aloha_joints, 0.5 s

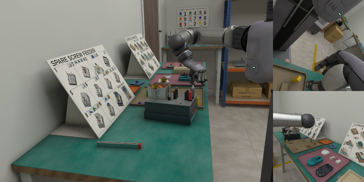R joints 92 61 88 126 -54 -76 -71, 306 -74 92, 0 1 -100, -66 75 0, 15, tips 12 20 105, 13 59 106, 6 36 63, -8 34 55. Torso joints 692. Base. Camera 614 802 369, -6 -95 -30, -99 8 -6
[1.608, 1.073, 1.542, 2.206, -0.946, -1.318, -1.245, 0.19, 0.012, 0.020, 0.105, 0.013, 0.059, 0.106, 0.006, 0.036, 0.063, -0.008, 0.034, 0.055, 0.692, 0.000, 0.000, 0.000]

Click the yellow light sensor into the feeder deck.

[1.584, 1.067, 1.510, 2.204, -0.981, -1.314, -1.296, 0.19, 0.013, 0.020, 0.105, 0.012, 0.059, 0.106, 0.005, 0.036, 0.062, -0.008, 0.034, 0.055, 0.692, 0.000, 0.000, 0.000]
